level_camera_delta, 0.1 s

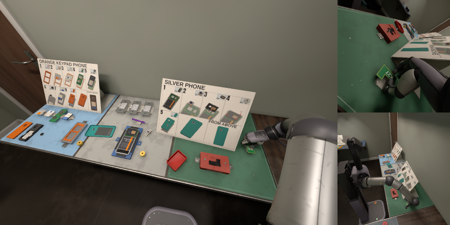R 400 574 294, -2 100 0, -99 -2 14, 7, tips 14 24 90, 15 52 92, 5 37 60, -8 34 53. Base. Camera 588, 0 73 68, 100 0 0

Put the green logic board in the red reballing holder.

R500479501500500500499t500501499i500499499m500500500r500500500 B500500500
